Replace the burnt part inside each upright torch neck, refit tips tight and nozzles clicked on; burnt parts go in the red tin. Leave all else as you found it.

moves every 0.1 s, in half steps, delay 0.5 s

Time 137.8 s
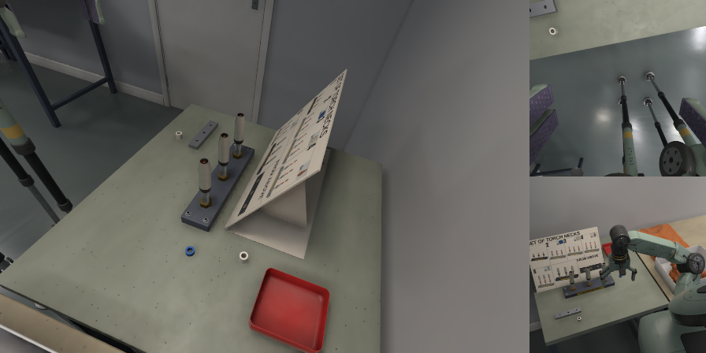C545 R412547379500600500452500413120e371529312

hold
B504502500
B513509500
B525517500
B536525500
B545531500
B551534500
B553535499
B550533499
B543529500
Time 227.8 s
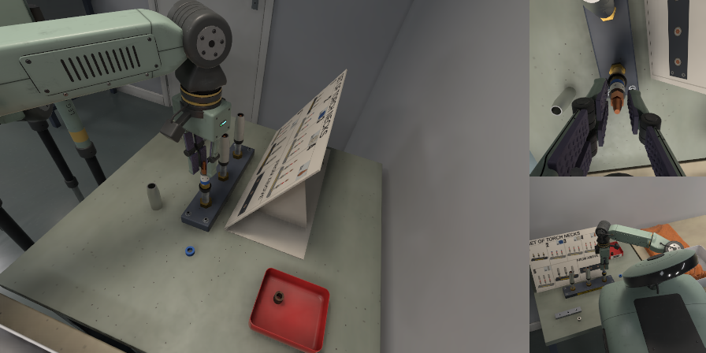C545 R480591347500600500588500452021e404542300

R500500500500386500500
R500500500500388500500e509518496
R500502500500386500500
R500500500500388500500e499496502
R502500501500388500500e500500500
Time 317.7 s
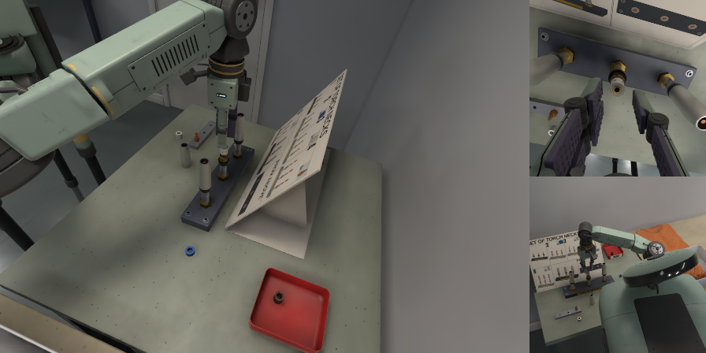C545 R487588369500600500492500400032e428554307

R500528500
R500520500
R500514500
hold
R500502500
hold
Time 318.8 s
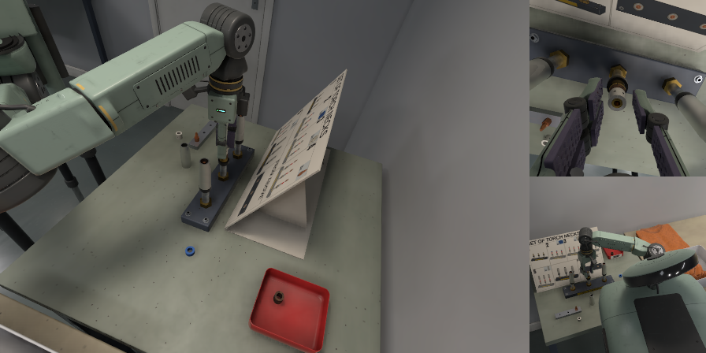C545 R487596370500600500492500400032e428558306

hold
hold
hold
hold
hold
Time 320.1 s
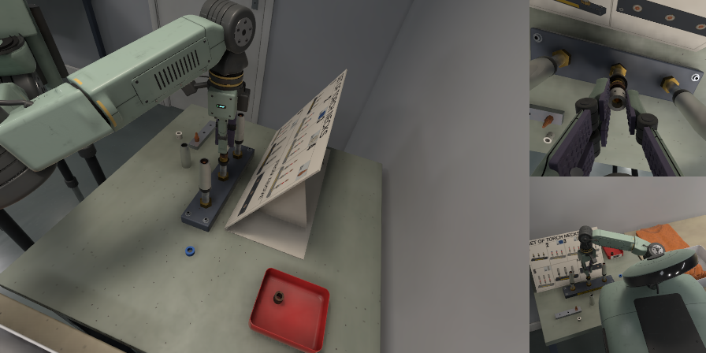C545 R487591369500600500492500400016e427555307

R430560469
R430574469
R430580467
R434578470
R445574475
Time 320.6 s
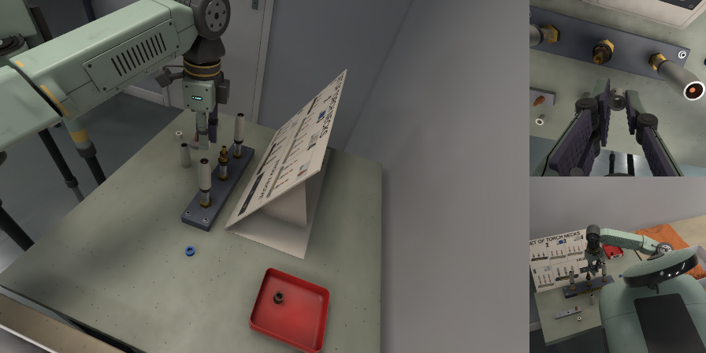C545 R474590363501600500492500400016e412552299

R454572480
R469562487
R480552490
R493538496
R496526499
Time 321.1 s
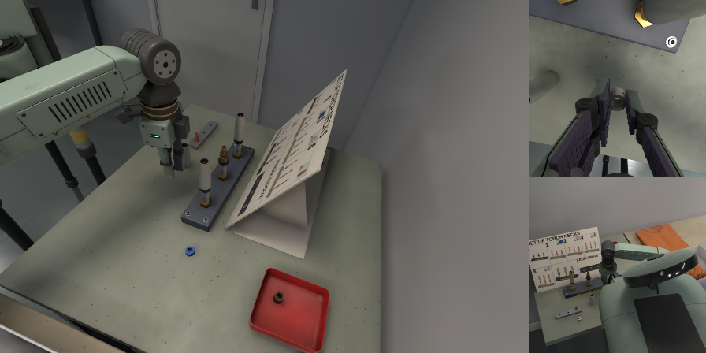C545 R455611355500600500492500400016e395565289

R500514500
hold
hold
hold
R500500500500500500514
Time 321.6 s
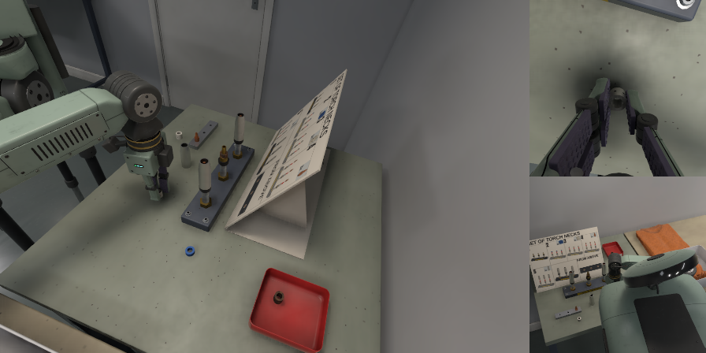C545 R450623353500600500492500400016e389572287

hold
hold
hold
hold
hold
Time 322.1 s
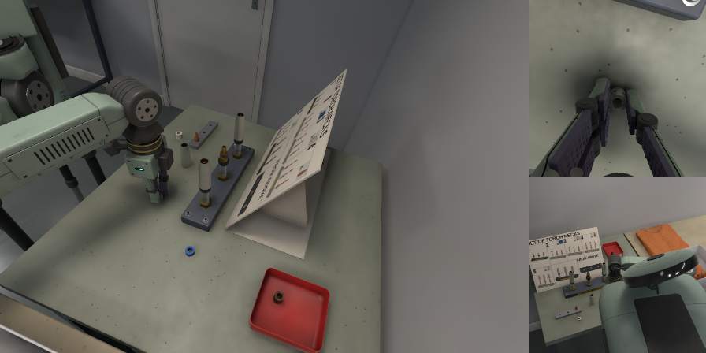C545 R450624353500600500492500400017e389572287

R502480501
R504458501
R515434506500500500503
R528420512
R546414520
R559418528
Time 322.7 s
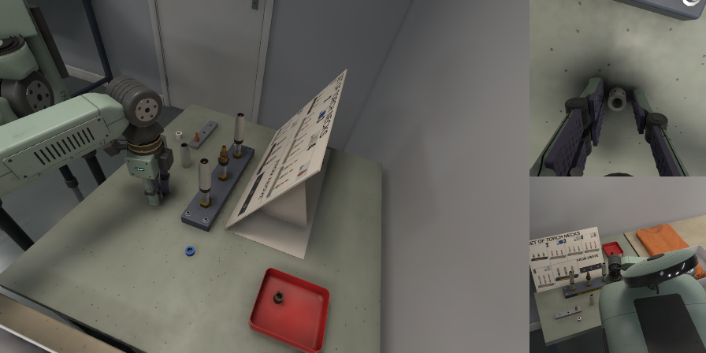C545 R450624353500600500493500400030e389572287

R568420530e570442537
R570426533
R573432534
R577442535
R577454535
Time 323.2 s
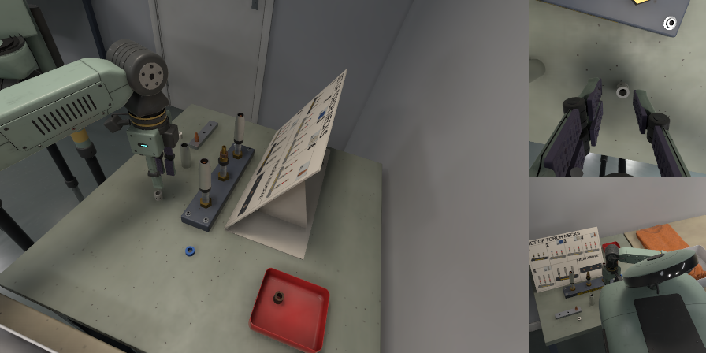C545 R457605356500600500493500400033e399561291

R568468530
R555490525
R542508519
R526520512
R509520505
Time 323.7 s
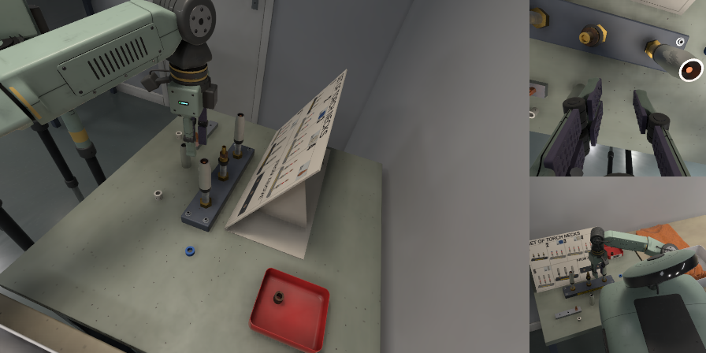C545 R476587365499600500493500400033e418549303

R502514501
hold
hold
hold
R500516500
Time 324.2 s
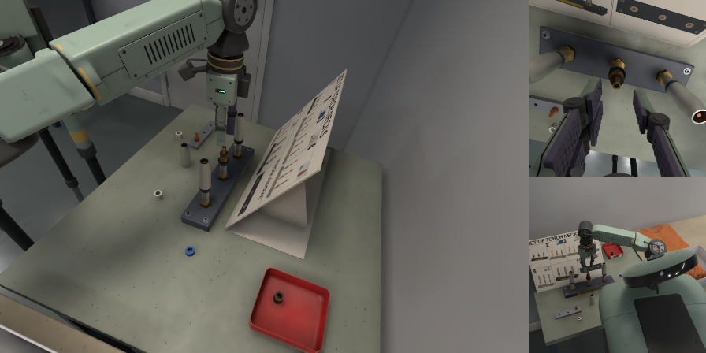C545 R487587370499600500492500400033e425549308

R500530500
R500536500
R500532500
R498528499
R500522500
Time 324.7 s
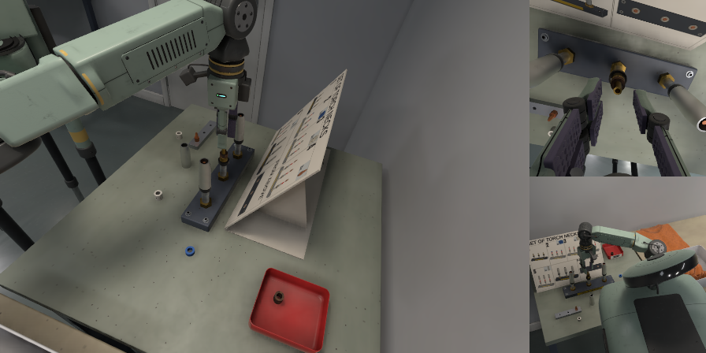C545 R487590370500600500493500400033e425550308

R500518500
R500512500
hold
hold
R500500500500500500479
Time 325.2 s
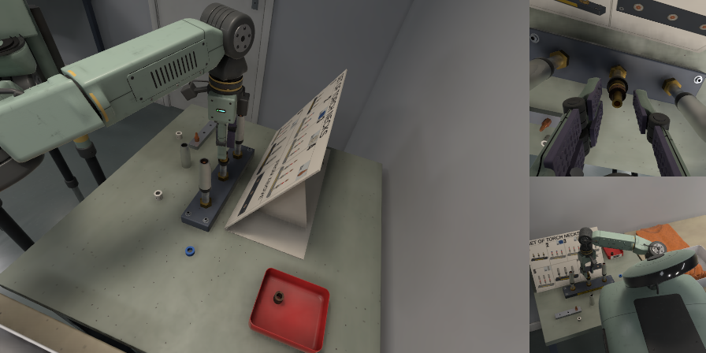C545 R487597369500600500492500400033e425554306

hold
hold
hold
hold
hold
hold
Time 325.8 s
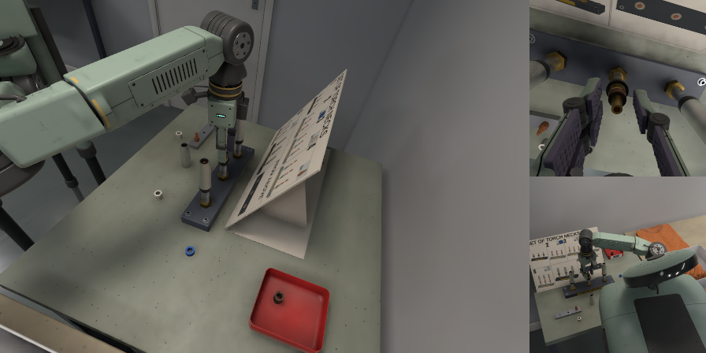C545 R487599369500600500493500400032e425555306

hold
hold
hold
R500484500
R500466500
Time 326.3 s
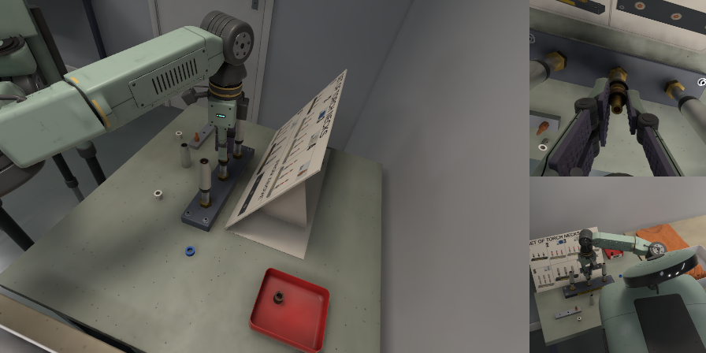C545 R487599369500600500493500400017e425555306

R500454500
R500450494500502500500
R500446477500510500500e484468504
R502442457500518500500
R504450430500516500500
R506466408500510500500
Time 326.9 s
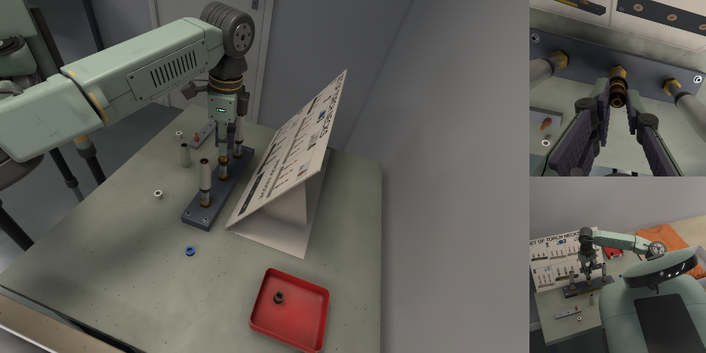C545 R487593369500600500492500400017e425552307

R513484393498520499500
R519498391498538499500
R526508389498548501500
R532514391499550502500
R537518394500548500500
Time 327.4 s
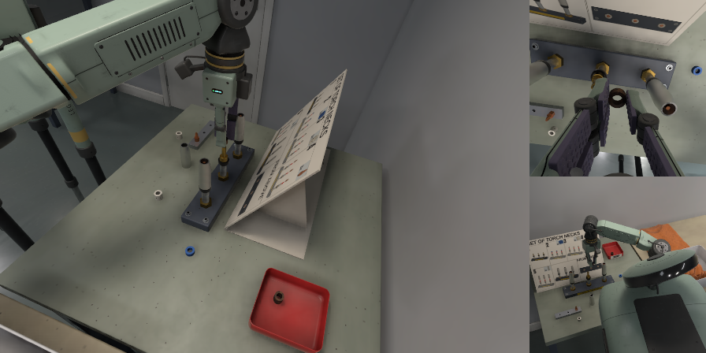C545 R488580353500600501481501402018e419547305

R545520396498548499500
R552520401498548499500
R558520400496550499500
R564522404497550497500
R566528411497548497500
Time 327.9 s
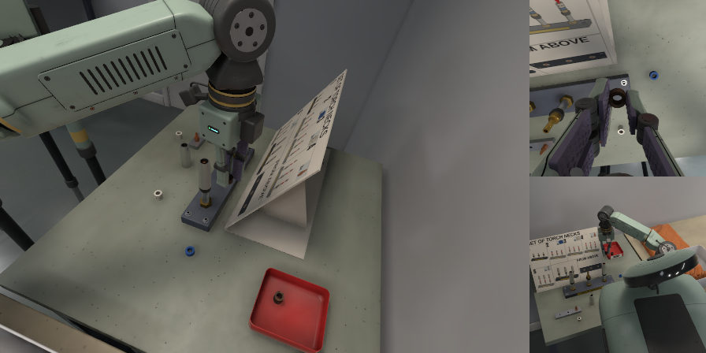C545 R495582328499600501446501416017e414549301

R566546424498548499500
R563564433498550499500
R555576447496550499500
R543576460496550499500
R532568476497550497500
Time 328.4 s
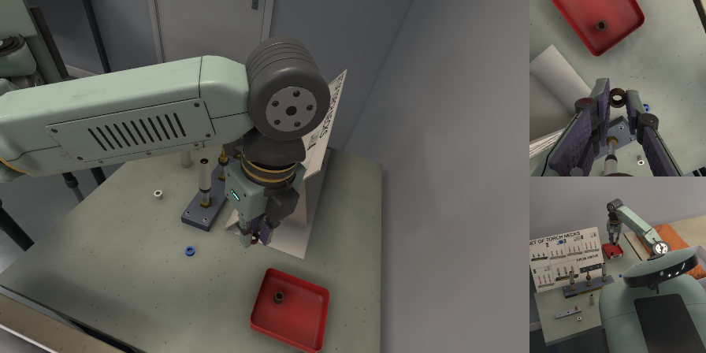C545 R510587303500600501416500446017e423552305

R521558485499546498500
R510542493498538499500
R505530497500530500500
R502516501500518500500
hold
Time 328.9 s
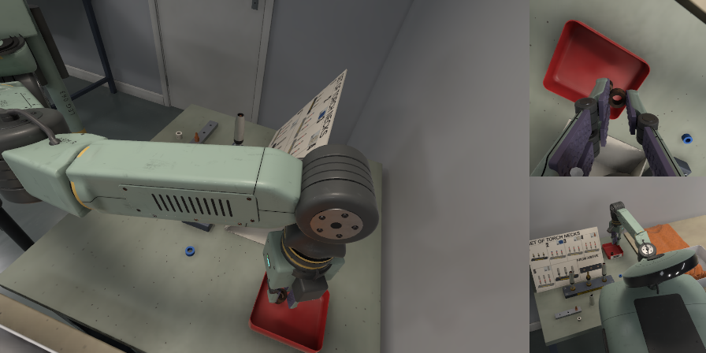C545 R522605290500600500401500488017e436561312

hold
R501516502
R501534502
R500544500
R500538500
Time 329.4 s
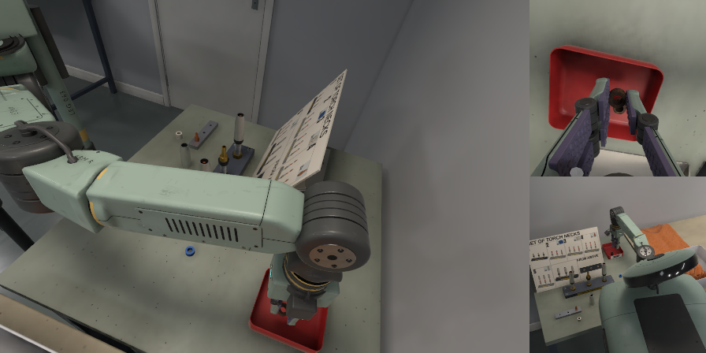C545 R523611289500600500401500510017e437564312

R500530500
R500526500
R500520500
R500514500
hold
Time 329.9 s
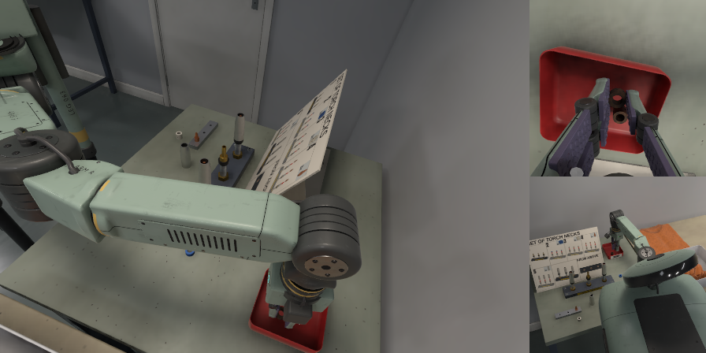C545 R523619289500600500401500510017e436568310

hold
hold
R500500500500500500510
hold
hold
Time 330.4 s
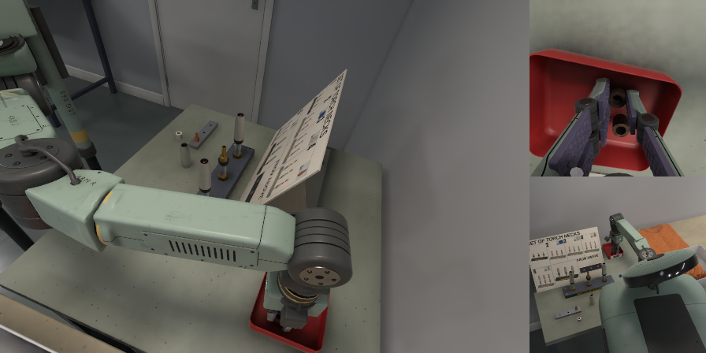C545 R523623289500600500401500510017e436570309

hold
hold
hold
R500480500
R498458499500500500508
R490438505
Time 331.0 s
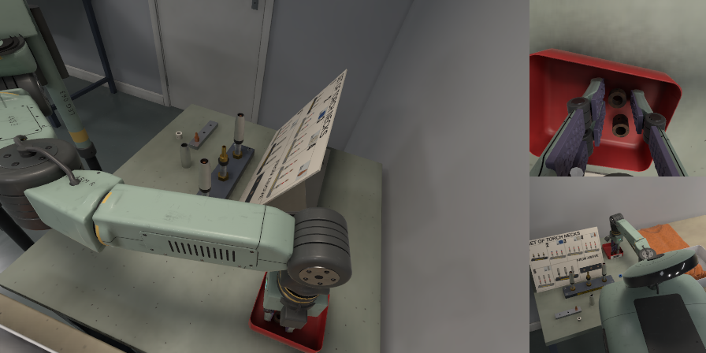C545 R523623289500600500401500510027e435570309

R477436514500498500500
R454446530500490500500
R426462545500480500500
R409478555500466500500
R406486558502456501500
R405490560503452503500
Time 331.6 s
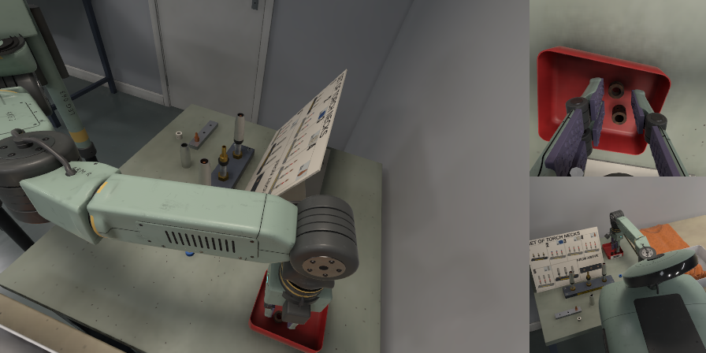C545 R522614290500600500401500510035e433564309

R403490559503452503500
R401490561501452502500
R406492558502454501500
R420508552501460502500
R436524540503468503500
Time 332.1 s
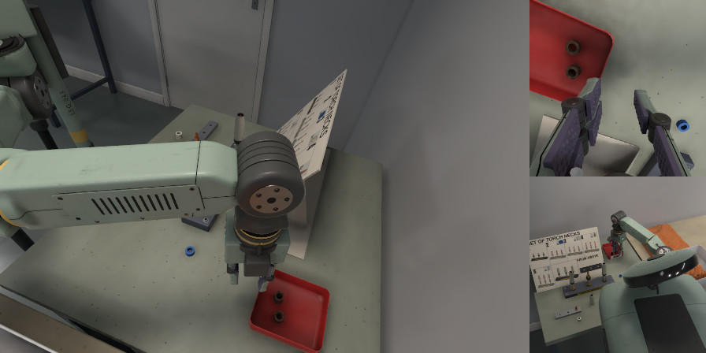C545 R500606304501600499402501480035e410559296

R464542525503482503500
R485548510
R497544503
R499530502
hold
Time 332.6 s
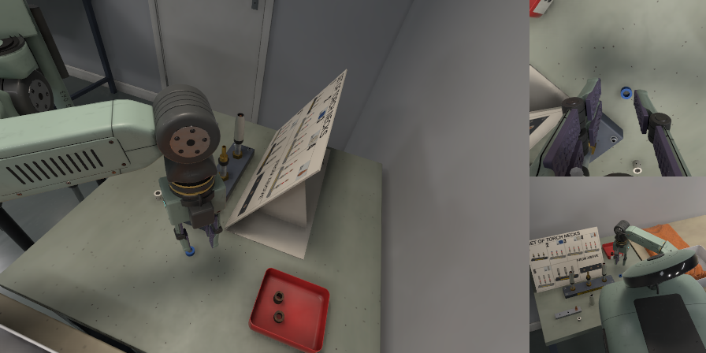C545 R478607317501600499416500446035e393560290

R500504500
hold
hold
R500516500
R502532501
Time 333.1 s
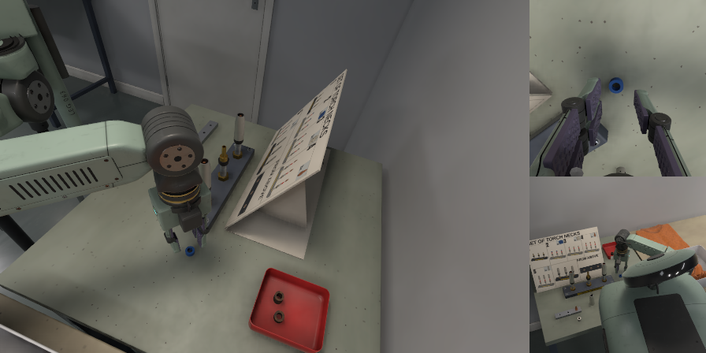C545 R476616318500600500417500444035e391564289

R502538501
R501532502
R499522502
R500516500
hold
R500502500
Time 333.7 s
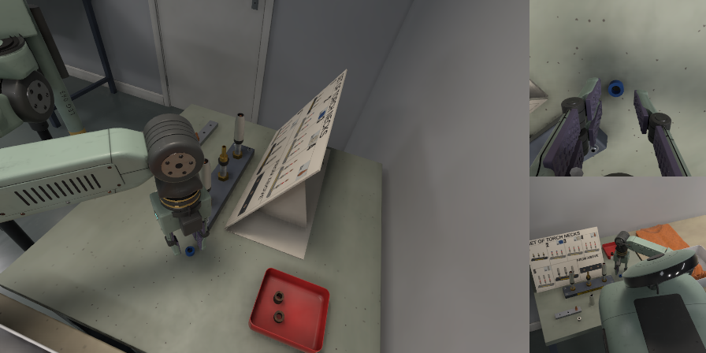C545 R476620318500600500417500444035e392567288

hold
R500500500500500500478
R500500500
hold
hold
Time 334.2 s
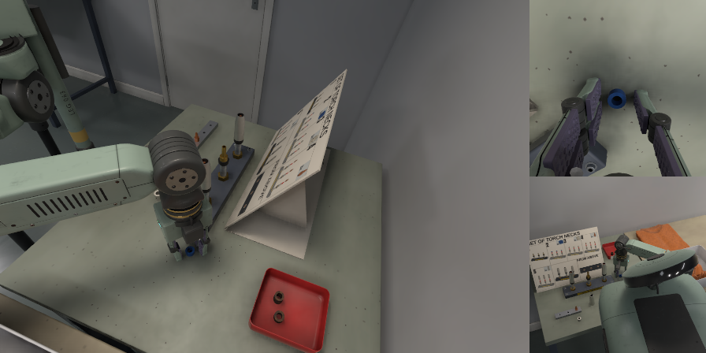C545 R476624318500600500417500444035e391568288

hold
hold
hold
R500500500500500500496
hold
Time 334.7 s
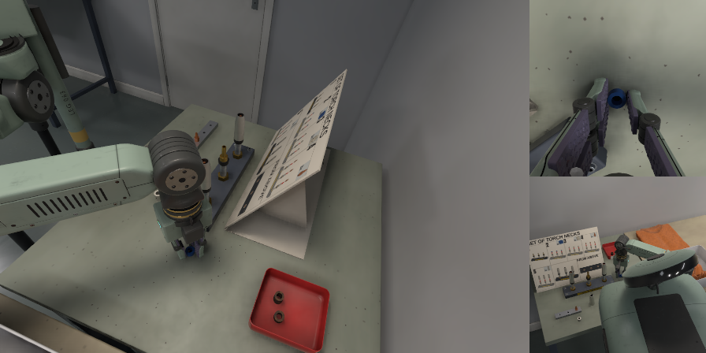C545 R476624319500600500417500444017e391568288

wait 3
R499480502
R501458504500498500500
R503432511500492500500
R505416520500486500500
R508404529500488500500
R508398536
R508400538
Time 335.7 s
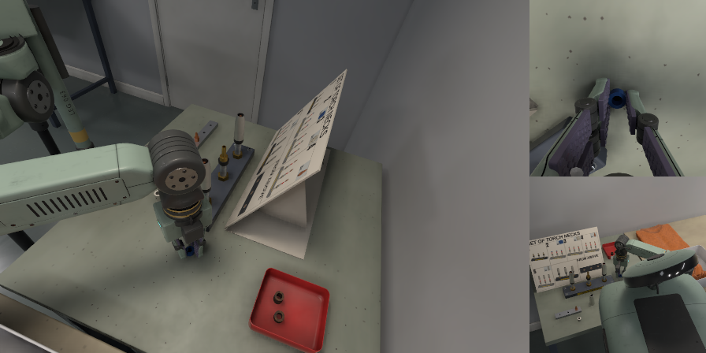C545 R476622319500600500417500444017e392566288

R509402540e526442526
R509412546e527444529
R512422558500498500500
R517446578500484500500
R521470592500470500500
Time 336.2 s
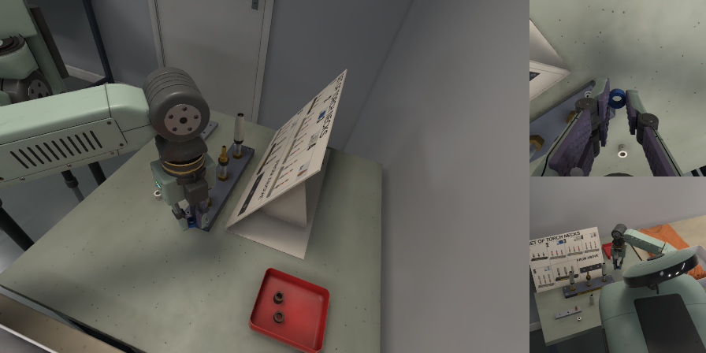C545 R478596326500600500422500438017e396554292

R523484600500464500500
R523490600500462500500
R520494594500462500500
R518498582500462500500
R513506562502462499500
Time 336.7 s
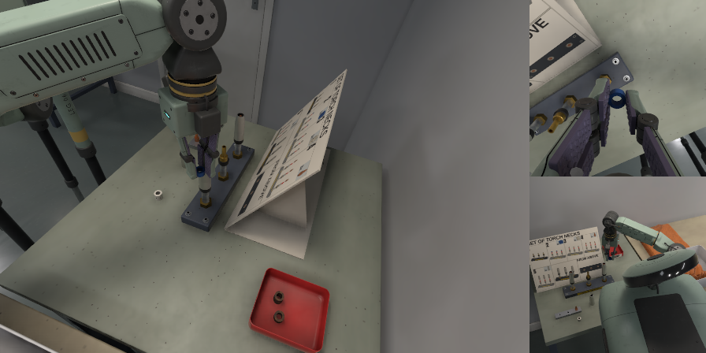C545 R481580341500600500427500432017e407544300

R511516547502464499500
R506520529502468501500
R502520513500476500500
R501512504
R500504500500496500500
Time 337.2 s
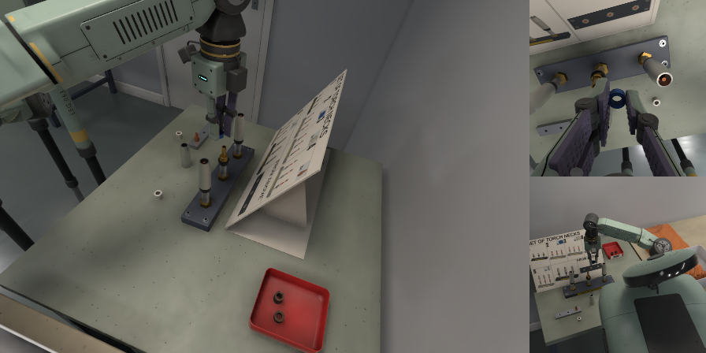C545 R487578366500600500456500410017e422543309

R500500500
hold
hold
hold
R501512498
